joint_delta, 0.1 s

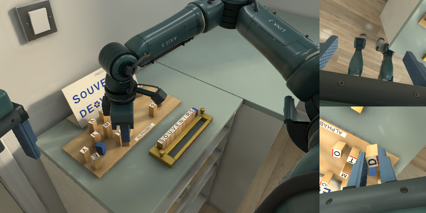R joints 108 42 -112 105 -80 77 31, 451 -184 109, 0 0 -100, -46 89 0, 19. L joints 118 25 -97 85 115 -97 60, 472 95 283, 0 0 -100, 0 -100 0, 110. Torso joints 358. Base. Camera 226 162 558, 27 -70 -66, -92 -39 3

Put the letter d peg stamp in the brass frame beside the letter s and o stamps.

R513596502615476516320496
